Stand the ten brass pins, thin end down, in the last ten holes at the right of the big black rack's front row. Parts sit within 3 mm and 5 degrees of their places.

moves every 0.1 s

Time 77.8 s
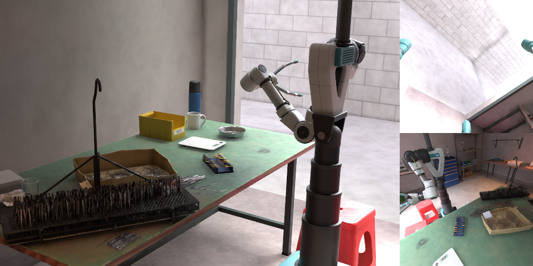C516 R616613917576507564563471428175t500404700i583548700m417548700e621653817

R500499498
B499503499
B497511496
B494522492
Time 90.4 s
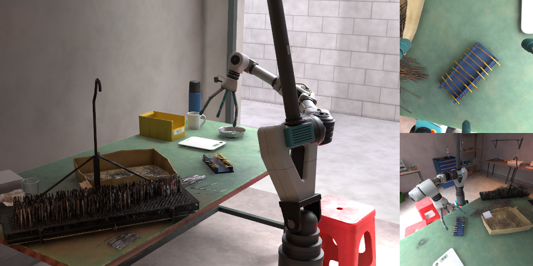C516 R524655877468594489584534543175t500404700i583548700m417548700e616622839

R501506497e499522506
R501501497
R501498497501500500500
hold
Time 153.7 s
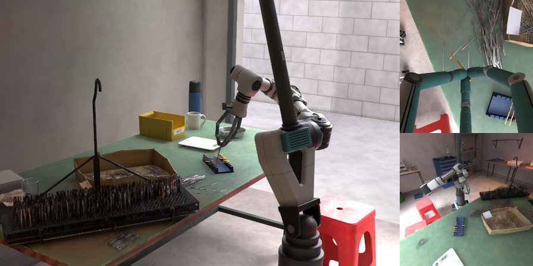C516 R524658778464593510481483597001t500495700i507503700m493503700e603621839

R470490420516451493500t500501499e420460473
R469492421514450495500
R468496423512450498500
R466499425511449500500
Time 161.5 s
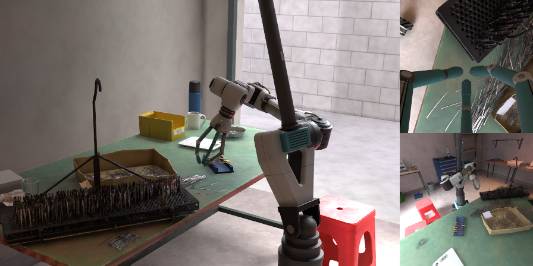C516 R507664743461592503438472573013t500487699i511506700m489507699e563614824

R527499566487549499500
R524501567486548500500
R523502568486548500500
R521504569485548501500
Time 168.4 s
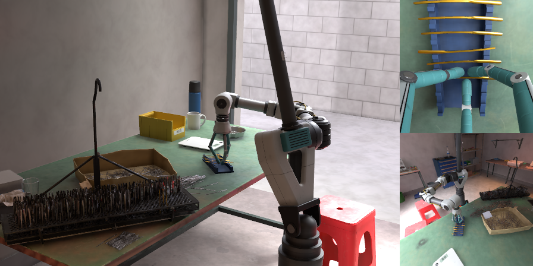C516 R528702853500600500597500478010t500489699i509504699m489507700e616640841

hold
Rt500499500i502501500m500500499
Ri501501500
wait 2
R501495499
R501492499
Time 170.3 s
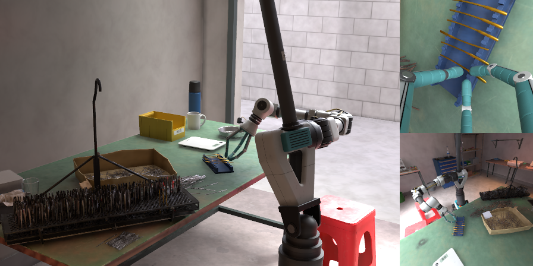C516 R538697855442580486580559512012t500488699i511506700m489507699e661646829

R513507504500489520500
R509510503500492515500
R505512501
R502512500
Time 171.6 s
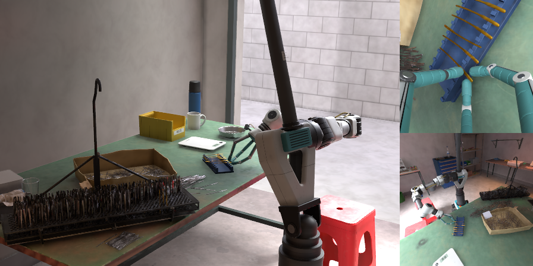C516 R541702856429567479564574519010t500489699i510506700m490506699e668648824

R499499498500500501500t500504500i496497500
Rt500504500i496497500m504498500
Rt500504500i495497500m504498500
Rt500504500i499500499m500501500
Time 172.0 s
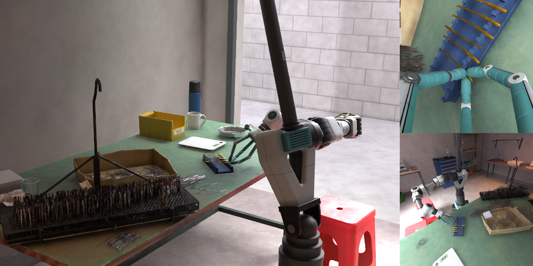C516 R540702856428567479564575519002t500494699i507503701m492504700e669648824

Rt500501500i497499499m502499499
R500498499i495498498m504499498
R500497499
R499495499m504499499
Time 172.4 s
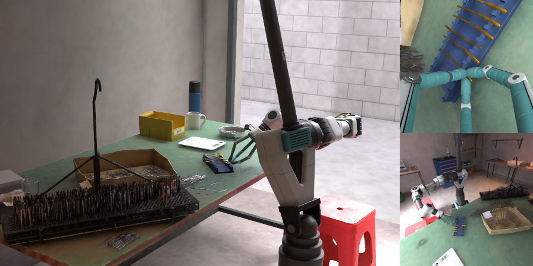C516 R540702856428567479564575519001t500494699i506503700m492504699e669648824

R499491499
R499485498
R499480498
R499476498
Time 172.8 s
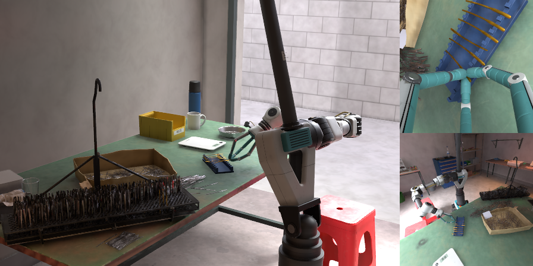C516 R540697856428567479564575519001t500494699i506502700m492504700e669647824

R498476498
R498479498
R499484498
R499490498
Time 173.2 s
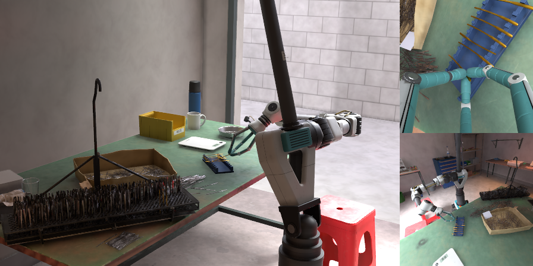C516 R540691855429567479564575519002t500494699i506503700m492504700e668646824

Rt500501499
hold
hold
hold
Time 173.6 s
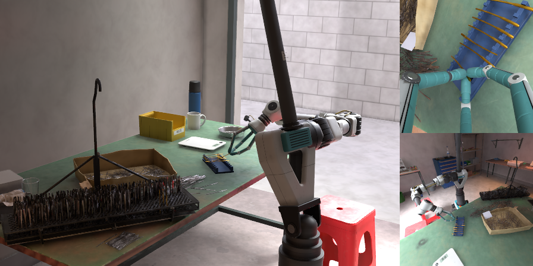C516 R540690855429567479564575519002t500494699i506503700m492504700e668646824

hold
hold
R499494495502499499500
R498488489505498499500
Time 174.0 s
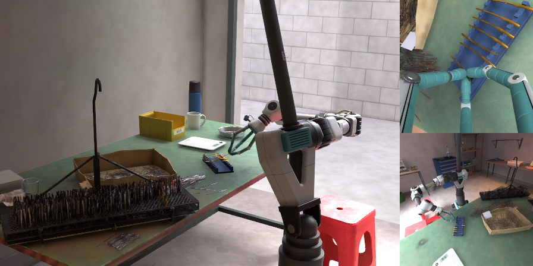C516 R539690855429567479564574520002t500494699i506503700m492504700e668646824

R496478480510495498500
R494470469516491496500
R491462457523485493500
R488457445529480491500e485488511
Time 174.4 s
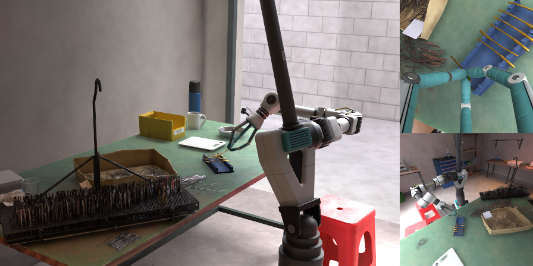C516 R538681845434574485564565541002t500494699i506503700m492504700e668643825

R485456436534475489500e473488518
R483457430537471488500e458488525
R482461426537468486500e443487531
R481466424536466485500e427483533
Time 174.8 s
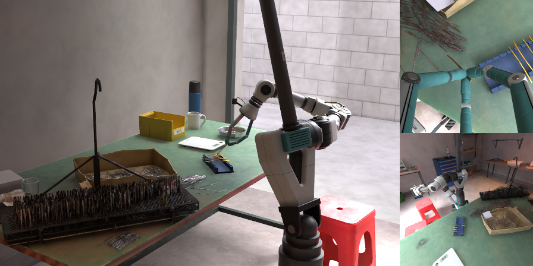C516 R533668823448585498549532581002t500494699i506503700m492504700e656639832

R480470422533463485500e415475530
R479474420530461485500
R478477419527459486500
R477481418525457486500
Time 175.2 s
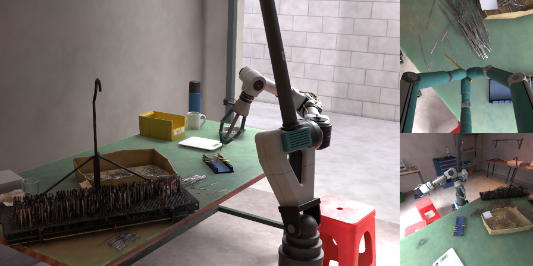C516 R527660798460591509510494599002t500494699i506503700m492504700e624629841

R476484416522454488500e403458494
R475486416519453489500e412452484
R474489416516451491500e419458477
R472492417514450493500e423471474
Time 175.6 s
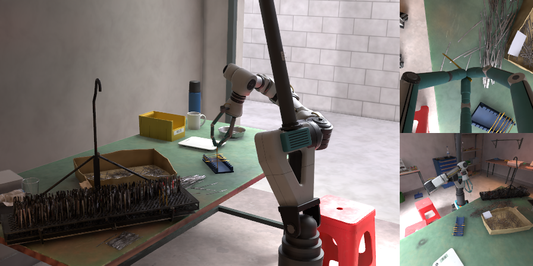C516 R520656770466594510456475586002t500494699i506503700m492504700e592614836

R470496419511449496500e427486471
R468499421510449499500e432495469
R467502423508449502500e440503470
R464504424507449505500
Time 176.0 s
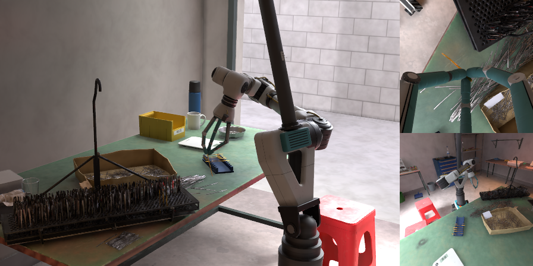C516 R509656744464593501417467544002t500494699i506503700m492504700e567609825

R462508427506450508500
R458511431505451510500
R454514436504456511500
R452517442503462511500
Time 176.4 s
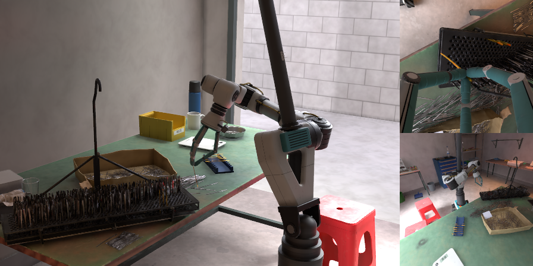C516 R495660720459590485410457494002t500494699i506503700m492504700e551614814

R454518451503471510500
R459517460502479508500
R469513471501487505500
R478509481
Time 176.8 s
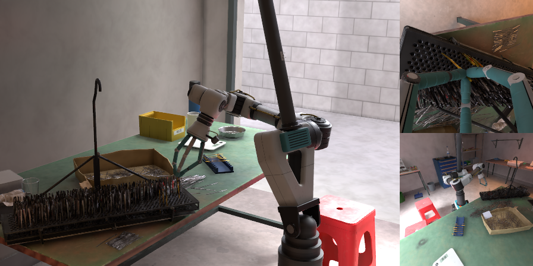C516 R482665707456587477417451472002t500494699i506503700m492504700e541621806

R487505490
R494502495500499501500
hold
hold
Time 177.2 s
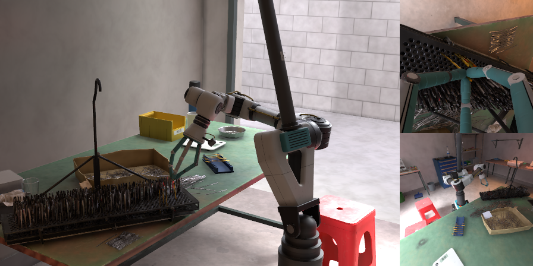C516 R480666706456587476418450471002t500494699i506503700m492504700e540622804

hold
hold
hold
R501501499
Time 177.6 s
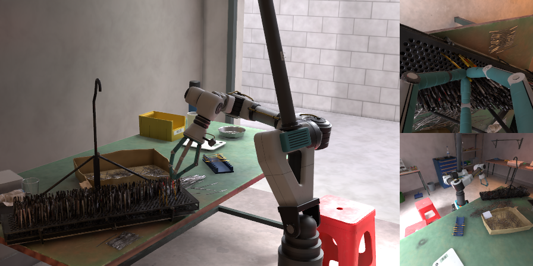C516 R480666706456586476418450471002t500494699i506503700m492504700e540622804

hold
hold
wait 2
R499500498499500502500
R499500498498500503500
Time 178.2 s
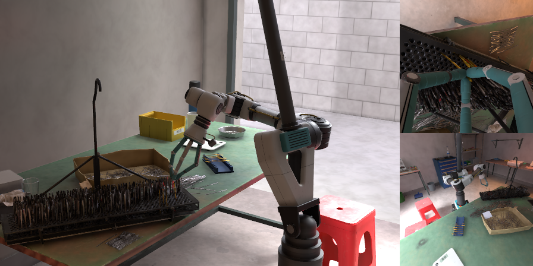C516 R480667706455586476418450471002t500494699i506503700m492504700e540622805

R498501497497501506500
R498502497496501508500
R498503496496501508500
R498502497496500507500
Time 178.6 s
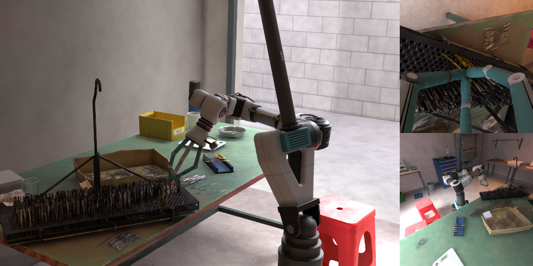C516 R479667705449582473422443474002t500494699i506503700m492504700e542625807

R499501498
hold
hold
hold
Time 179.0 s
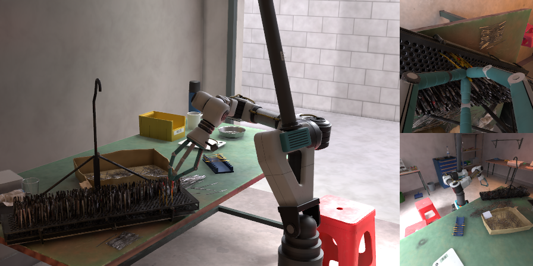C516 R478667705446579471424439476002t500494699i506503700m492504700e543626808

hold
R498500498
R497501497
R496502496
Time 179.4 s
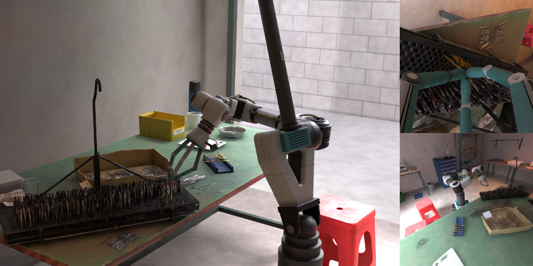C516 R478668704446579471424439475002t500494699i506503700m492504700e542626808

R496503496
R497505497
R498505498
R499505499
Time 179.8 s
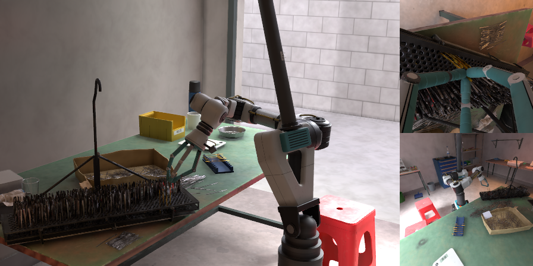C516 R477669704446579471424439475002t500494699i506503700m492504700e542627808

hold
R500502499
hold
hold
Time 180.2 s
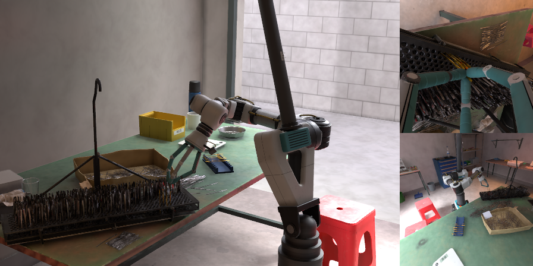C516 R477670704446579471424439475002t500494699i506503700m492504700e542628808

hold
R500501498
R500504498
R500508498500501500500
R501512499
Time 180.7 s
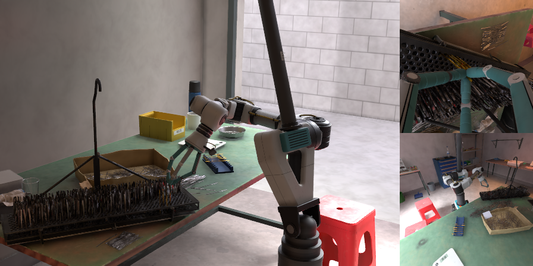C516 R477671704446579471424439476002t500494699i506503700m492504700e542628808

R501515499
R501516499
R501515499499500501500
R501513499
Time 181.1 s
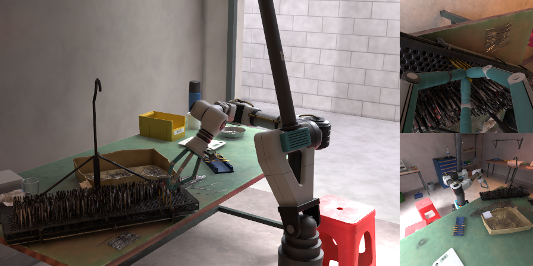C516 R477677704445579471424439476002t500494699i506503700m492504700e542631808

R501510499
R500508499500500500500
hold
R500504499
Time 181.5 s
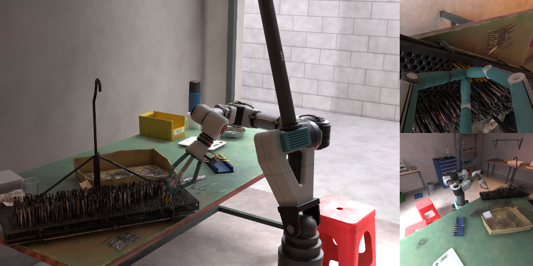C516 R477680704445578471425438477002t500494699i506503700m492504700e542633809

hold
hold
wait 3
Rt500500501i497499499m503499499
Rt500496500i501501499m500501499
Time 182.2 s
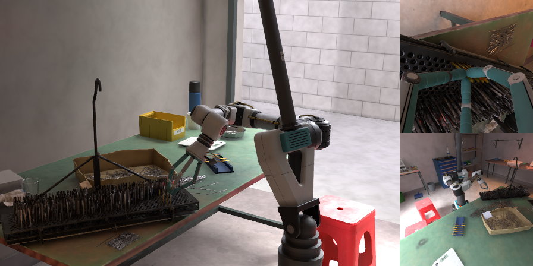C516 R477680704445578471425438477002t500494699i507503700m492504700e543634809

Rt500493501i505504500m496503500
Rt500492500i506504499m495503500
hold
Rm498501500
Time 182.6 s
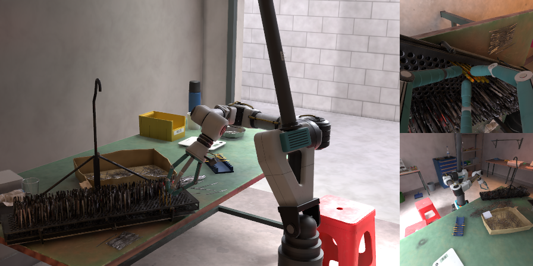C516 R477680704445578471425439477017t500485699i513507699m487507699e542634809

Ri501501500
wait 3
R502497500t500501500i500499500m501499500
R505494501i499499500m502499500
R511488505499503499500t500502500
R518483509498508497500
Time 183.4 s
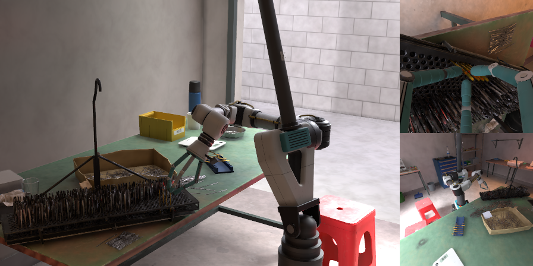C516 R478679705445578471424439477015t500486699i512507699m489507699e543633810

R527478517496515494500i499500500m501499500
R535475525495522491500t500501500m501499500
R541475535492531488500m500500501
R544477543490538486500m500501500
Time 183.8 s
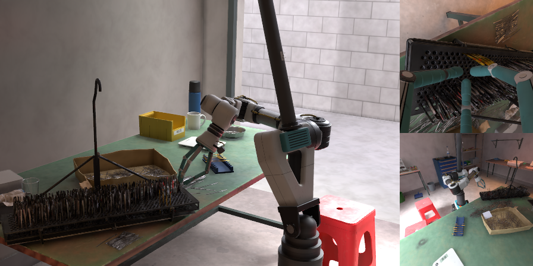C516 R489672713446582478417445499012t500488699i511507699m489506700e547627814

R543480551489544486500
R541483556489547486500
R537486561489549488500
R534489564488550489500
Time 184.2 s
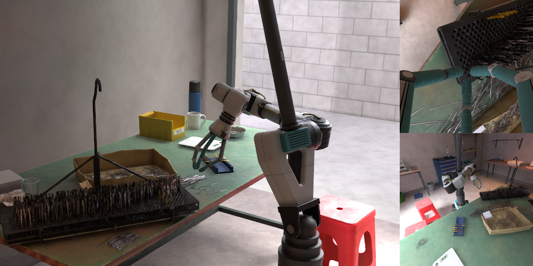C516 R503666732452588493421461548012t500488699i511507699m489507699e557621821

R530492568488550491500
R528495570487551493500
R525498572487551495500e563502530
R523500574487551496500e572497528
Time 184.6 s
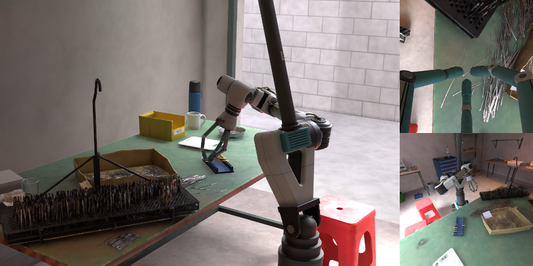C516 R512665757460592505459477588012t500488699i511507699m489507699e574621831

R521502575486550498500e577501525
R520503576486550499500
R519506577484550500500
R517508578484550500500
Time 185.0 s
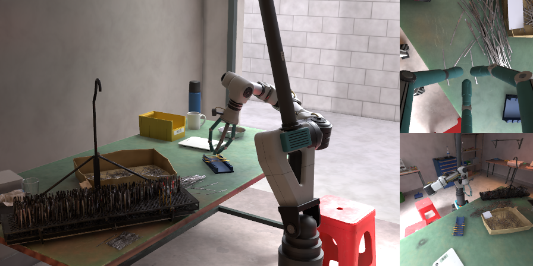C516 R519666783467594510514494599012t500488699i511507699m489507699e599623839

R516511578483549501500
R515513577482549501500
R514516577481548501500
R513519577481548500500e549519497
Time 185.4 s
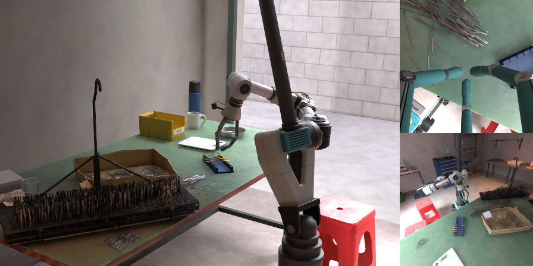C516 R524670809471596507565514575012t500488699i511507699m489507699e619631841

R512523576480548499500e540517496
R511527574480547499500
R510531571481545499500
R509534567482542498500
